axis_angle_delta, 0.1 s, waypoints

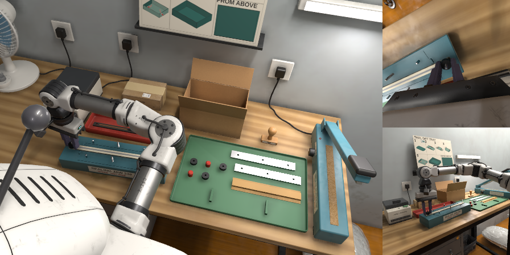R 642 309 77, 0 0 -100, 13 99 0, 23. Base. Camera 58 -219 945, 66 14 -74, 26 -97 5

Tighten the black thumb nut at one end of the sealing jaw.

position: 0.0 0.0 0.0; rotation: -0.27 -0.04 0.96 0.4; gripper: 3.4
base: 0.0 0.0 0.0
